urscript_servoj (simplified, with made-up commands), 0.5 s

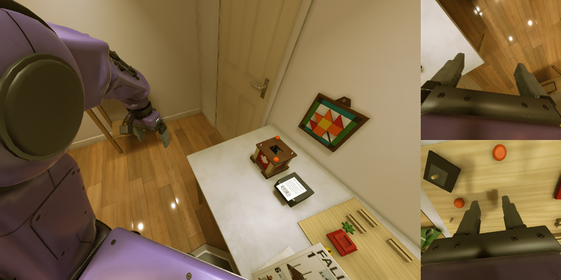R joints 170 44 -64 119 -18 -22 8, 199 -570 84, 1 1 -100, 78 63 1, 42. L joints 170 -18 -24 121 44 -70 -16, 400 330 329, 0 0 -100, 0 100 0, 94. Torso joints 799. Base. Camera 126 24 714, 65 20 -74, 30 -95 0
right: servoj([2.9670, 0.7599, -1.1201, 2.0746, -0.3073, -0.3872, 0.1325])
right: rq_move(142)
left: servoj([2.9615, -0.3216, -0.4234, 2.1056, 0.7645, -1.2236, -0.2762])
left: rq_move(0)
set_torso([0.799])
set_base([0.000, 0.000, 0.0000])

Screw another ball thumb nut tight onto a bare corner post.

right: servoj([2.9599, 0.8570, -1.2991, 1.8990, 0.0364, -0.4300, -0.4927])
left: servoj([2.9592, -0.3207, -0.4245, 2.1050, 0.7637, -1.2206, -0.2783])
